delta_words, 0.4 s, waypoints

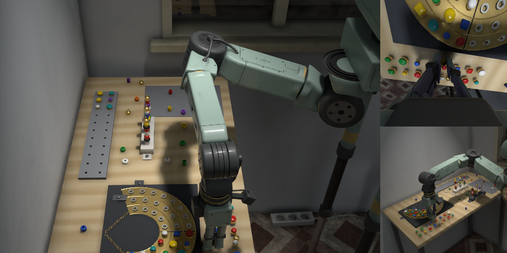R 64 894 658, 0 100 0, -19 0 98, 12. Camera 1731, 1 65 76, 100 -2 0

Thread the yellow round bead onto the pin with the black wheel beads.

R right 2 up 38 away 44 tipaway 0 close 12
